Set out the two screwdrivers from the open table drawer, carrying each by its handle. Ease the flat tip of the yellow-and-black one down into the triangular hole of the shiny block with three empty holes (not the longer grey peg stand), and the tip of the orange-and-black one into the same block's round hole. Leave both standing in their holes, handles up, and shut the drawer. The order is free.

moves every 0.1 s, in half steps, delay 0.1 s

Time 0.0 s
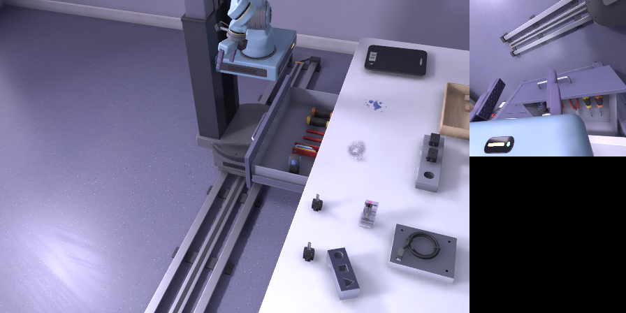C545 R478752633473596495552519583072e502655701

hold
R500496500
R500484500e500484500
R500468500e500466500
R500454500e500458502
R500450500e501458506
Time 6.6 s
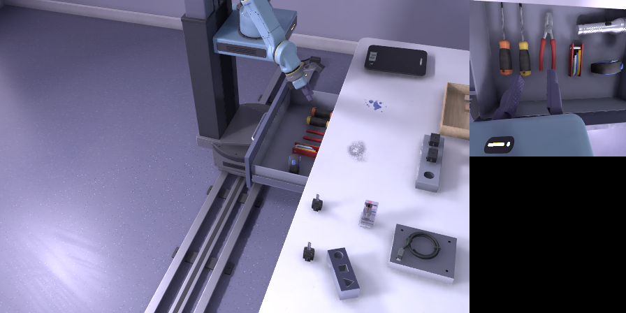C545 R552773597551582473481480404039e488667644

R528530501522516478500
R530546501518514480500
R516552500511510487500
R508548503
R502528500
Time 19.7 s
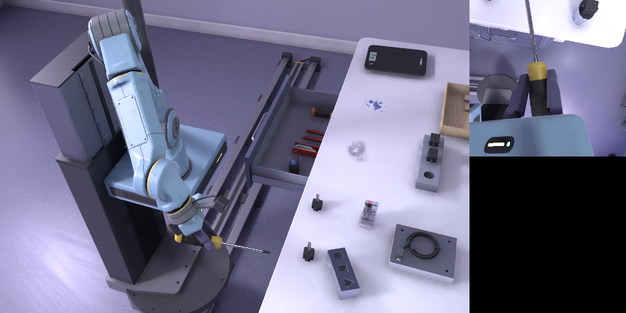C545 R476719404547584473503468405027e428633483

R534478499480476518500
R535484501480474518500
R534490504482474517500
R535496506484472516500
R536498507484472516500
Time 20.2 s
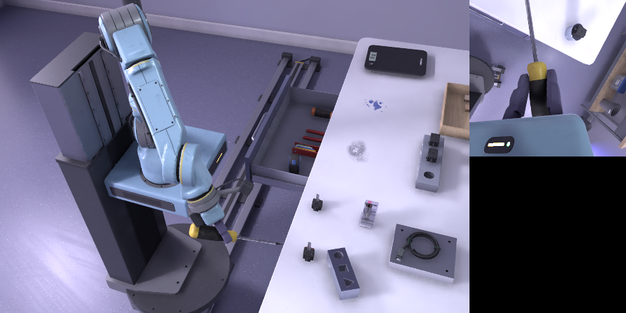C545 R484715404539586468529455415027e432633485

R535500510484472516500
R535500513485470515500
R535500513487468514500
R536500515487468514500
R535500517487470514500
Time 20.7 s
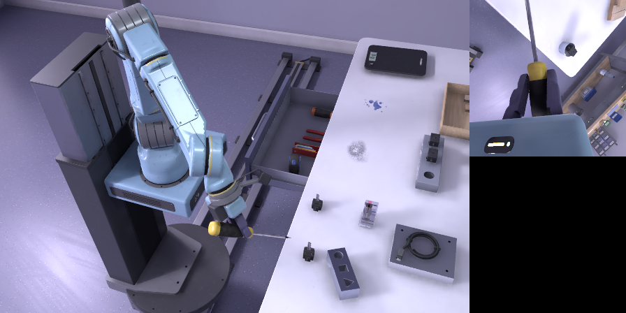C545 R495715408536587466560451437027e436633485

R534500520487470514500
R532500521487468514500
R532500521490468515500
R531498522490468515500
R532500524490468515500e506502494
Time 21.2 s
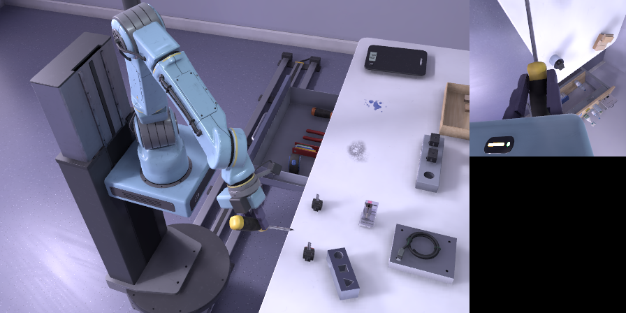C545 R503715412534588466580454461027e439633485

R529500523493468516500
R529500523493468516500
R531502526491468517500
R528502526491470517500
R525504525494470517500
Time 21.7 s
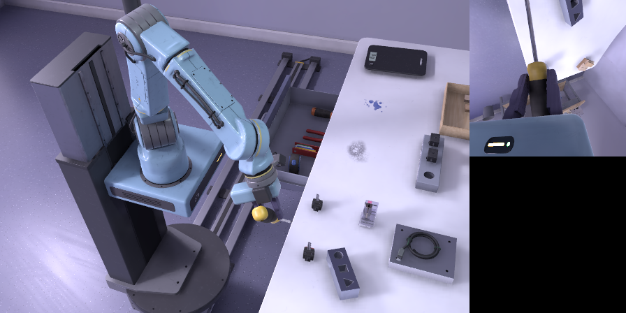C545 R512715420530590469594467495027e443634484

R526504527494468517500
R526504527492468518500
R525502525493468520500
R523500524493470520500
R523500524493472520500
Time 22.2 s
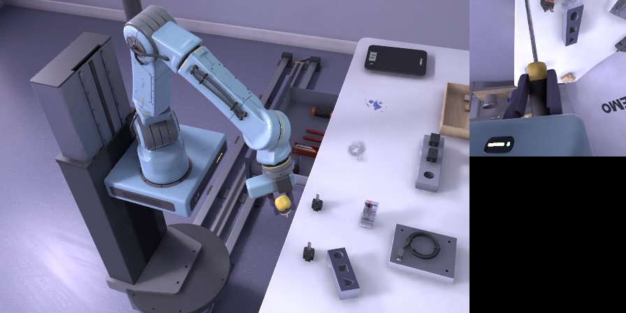C545 R518716426523593470596484523027e446635484

R524498526493472520500
R520498519494476515500
R511498512496484509500
R506500506497492506500
R502500503
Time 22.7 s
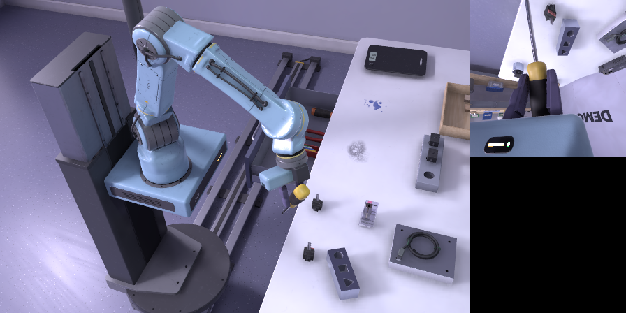C545 R524716431515594469589501545027e451636484

hold
hold
R515500489497494499500
R531500478492488498500
R551502465485482497500
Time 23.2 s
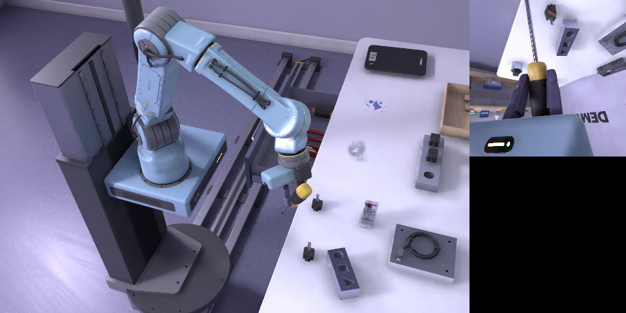C545 R526716430516593468587502548027e453637482

R565500457479478496500
R572500453476474495500e533526465
R573498450476472495500
R573498450476474495500
R574500452476474495500
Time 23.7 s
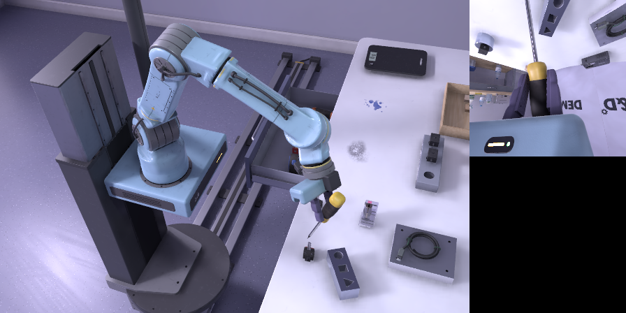C545 R544716418528585455575510566027e463645473

R568510453480476493500
R558520452484482493500
R543530462490488494500
R523530476
R508518486
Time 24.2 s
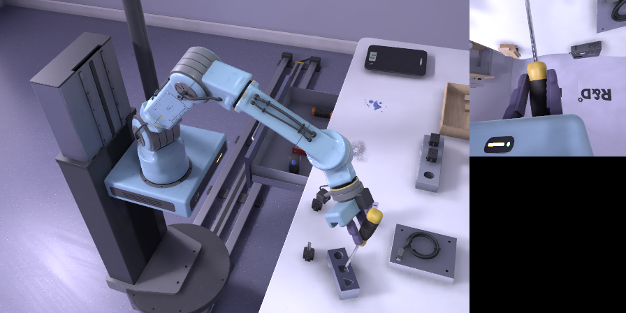C545 R559721406539577450563517575027e471653465

hold
hold
hold
hold
R500504500
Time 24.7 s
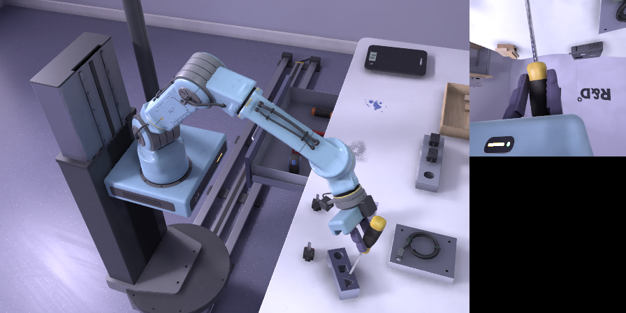C545 R560722405540577449563517575027e472654465

R500506500
R500508500
R500508500
R500508500
R500508500
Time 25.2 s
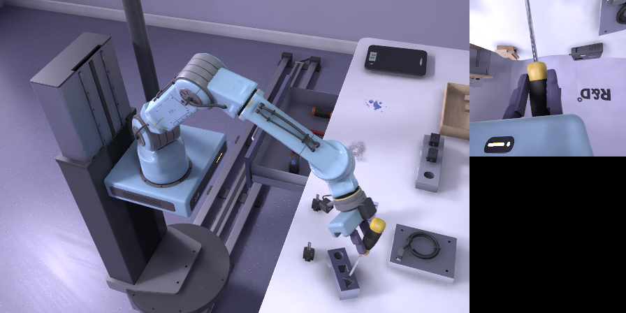C545 R560724405540577449563517575027e472655465

R500508500
R500508500
R500508500
R498508501
R498508501
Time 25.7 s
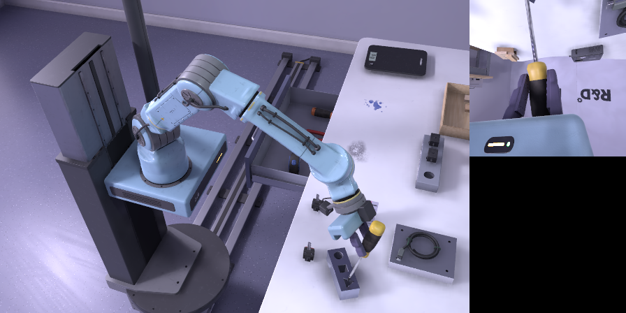C545 R560727405540577449563517575027e473655465

R500508500
R502508499
R502510499499500503500
R503510501
R503510501499500503500
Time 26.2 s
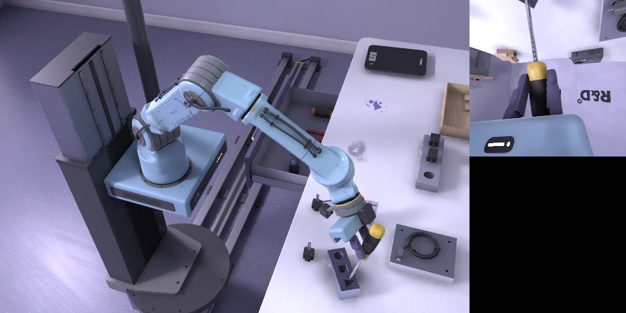C545 R560729405539577449563518575027e475656465

R501510502499500503500
R501510502500500504500
R503510501498500505500
R503510501
R500510500
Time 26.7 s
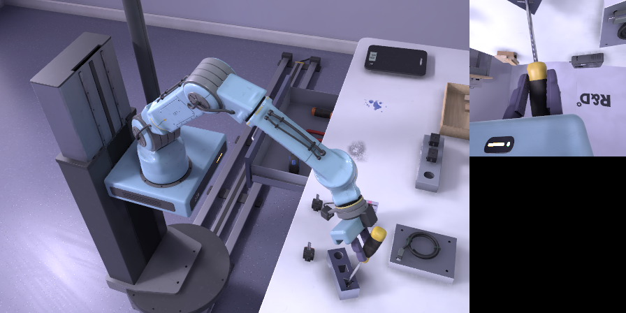C545 R561732405536578449563521575027e477657465

R499510498
R500510500
R499510503
R498510501
R500500500
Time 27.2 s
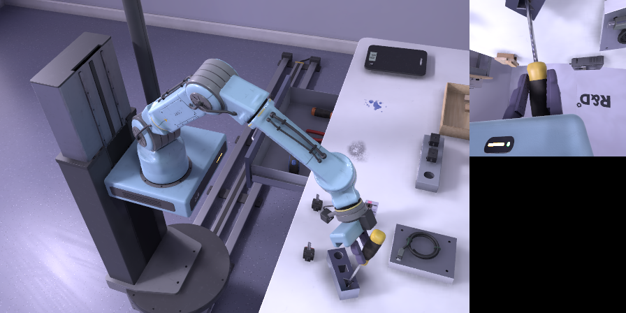C545 R561734405536578448563521575027e478658465

hold
hold
hold
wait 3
R505502502500500504500
R508504502499500510500
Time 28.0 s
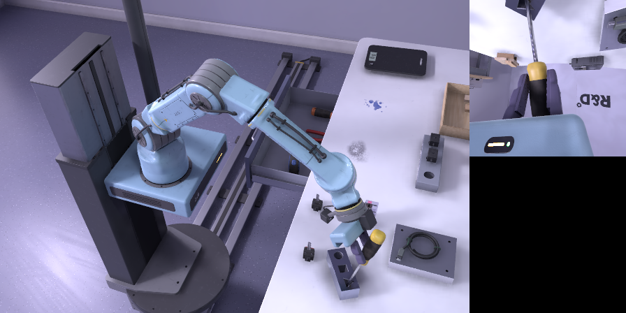C545 R561734405536578448563521575027e478659464

R513508502498500513500
R512508500498500513500
R512508500499500514500
R512510500499500514500
R510510501498500513500
